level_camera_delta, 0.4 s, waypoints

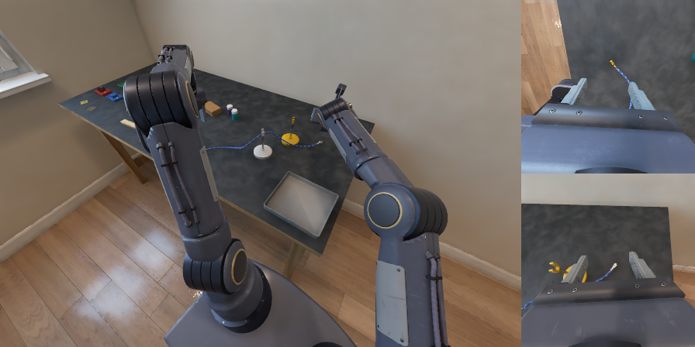R 251 447 635, 22 63 75, 95 4 -31, 77. L -244 435 598, -6 100 3, 59 2 81, 77. Camera 588, 0 77 64, 100 0 0

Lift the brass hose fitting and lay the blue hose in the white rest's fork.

done
